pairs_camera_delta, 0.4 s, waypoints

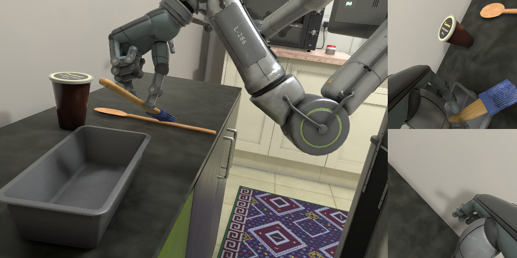R -155 -331 1328, -11 93 35, -99 -10 -6, 114, tips 18 -13 147, 25 124 148, 5 125 149, -15 125 145, -33 123 122. L -112 -58 605, -14 99 -9, 92 9 -38, 11, tips 24 -23 149, 24 -56 141, 6 -48 76, -12 -45 70, -25 -45 65. Camera 317, 11 -93 -35

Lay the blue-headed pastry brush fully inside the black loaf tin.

R: position x=+0 y=+0 z=+0 rotation rx=+0.1 ry=+0.0 rz=+0.0 | L: position x=-54 y=+36 z=-113 rotation rx=+5.4 ry=-24.9 rz=-5.4 grip=-11 thumb thumb_x=+0 thumb_y=-3 thumb_z=+0 index index_x=+0 index_y=+3 index_z=-1 middle middle_x=+0 middle_y=+0 middle_z=+1 ring ring_x=+0 ring_y=+0 ring_z=-1 little little_x=+0 little_y=-1 little_z=+1
